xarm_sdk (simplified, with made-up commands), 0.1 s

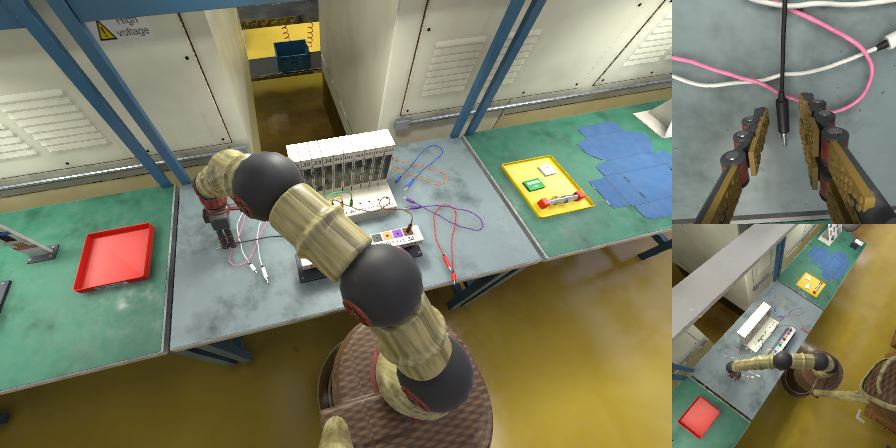R 584 443 44, -7 13 -99, -100 -5 6, 30. Base. Camera 45 181 922, 50 -12 -86, -23 -97 1
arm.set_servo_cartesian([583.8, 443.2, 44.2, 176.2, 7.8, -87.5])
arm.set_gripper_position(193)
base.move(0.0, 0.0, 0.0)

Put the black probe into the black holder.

arm.set_servo_cartesian([583.3, 445.9, 28.6, 176.5, 7.9, -87.4])
arm.set_gripper_position(138)
base.move(0.1, 0.0, 0.0)
